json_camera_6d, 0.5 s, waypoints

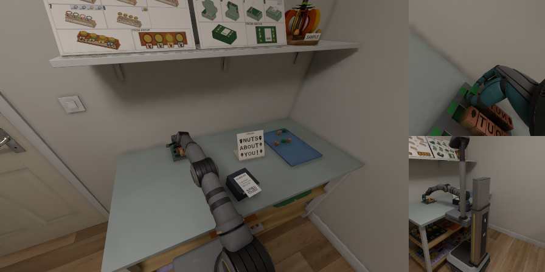R -206 64 954, -22 69 69, -36 -71 60, 11, tips 14 24 104, 13 57 105, 6 38 52. Base. Camera 676, 0 -79 -62
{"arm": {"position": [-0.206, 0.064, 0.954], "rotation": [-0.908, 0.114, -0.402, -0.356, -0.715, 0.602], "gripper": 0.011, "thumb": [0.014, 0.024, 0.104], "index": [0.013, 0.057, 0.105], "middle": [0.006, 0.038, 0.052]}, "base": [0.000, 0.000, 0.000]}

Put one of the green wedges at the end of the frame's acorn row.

{"arm": {"position": [-0.206, 0.068, 0.956], "rotation": [-0.904, 0.116, -0.412, -0.367, -0.703, 0.609], "gripper": 0.000, "thumb": [0.014, 0.031, 0.102], "index": [0.014, 0.049, 0.103], "middle": [0.006, 0.038, 0.053]}, "base": [0.000, 0.000, 0.000]}
